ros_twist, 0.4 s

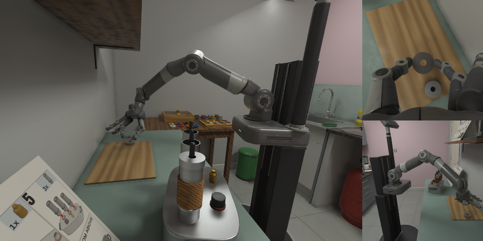R 754 -5 97, 14 59 -80, 98 -20 2, 51, tips 0 -37 176, 30 125 157, 0 37 178, -30 122 159. Base. Camera 446 896 419, 2 -97 -24, -100 -3 4

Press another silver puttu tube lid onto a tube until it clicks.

twist: {linear: {x: -0.081, y: 0.126, z: 0.117}, angular: {x: 0.03, y: -0.01, z: -0.04}}
gripper: {position: 0.036}
thumb: {thumb_x: 0.000, thumb_y: 0.000, thumb_z: 0.000}
index: {index_x: 0.000, index_y: 0.000, index_z: 0.000}
middle: {middle_x: 0.000, middle_y: 0.000, middle_z: 0.000}
ring: {ring_x: 0.000, ring_y: 0.000, ring_z: 0.000}
cmd_vel: {linear: {x: 0.000, y: 0.000}, angular: {z: 0.000}}
